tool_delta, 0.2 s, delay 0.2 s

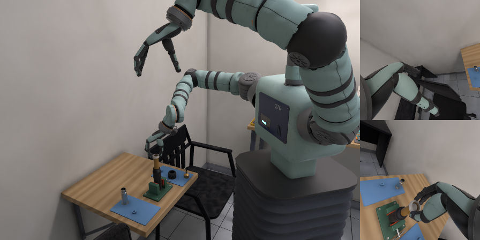R -124 528 946, 3 100 -7, -100 4 6, 24, tips 12 19 105, 21 56 106, 5 56 105. L -57 109 629, 0 100 0, 98 0 20, 81, tips 13 10 103, 18 -89 104, 3 -90 105. Base. Camera 722, -1 36 93, 100 3 0

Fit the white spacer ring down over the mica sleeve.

R500500504494495500485t501514497i499493498m500494497 L500499500 B500500500
